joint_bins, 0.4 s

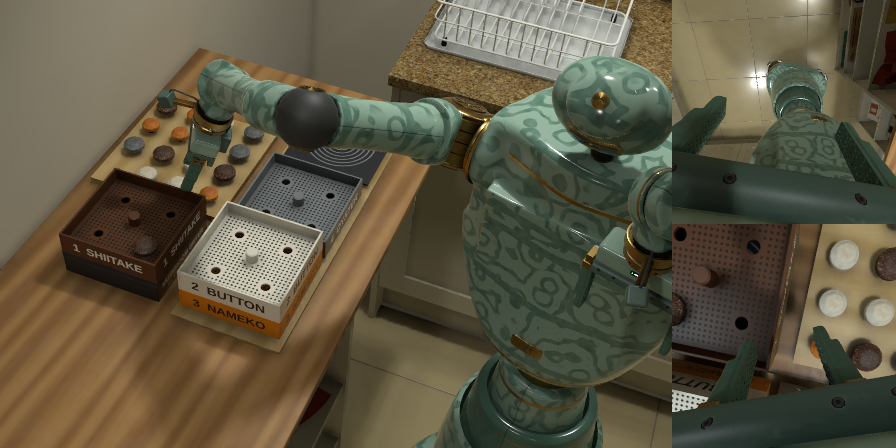R joints 125 15 103 109 -71 -67 -59, 284 -655 130, 22 -27 -94, -76 -65 1, 58. L joints 138 42 -81 114 -97 136 -149, 308 162 377, 0 0 -100, 0 -100 0, 110. Torso joints 332. Base. Camera 1183 330 1327, -57 -41 -71, -62 78 5

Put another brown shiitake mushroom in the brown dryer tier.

125 168 121 124 133 113 85 134 128 128 128 128 128 128 128 255 128 128 128 128
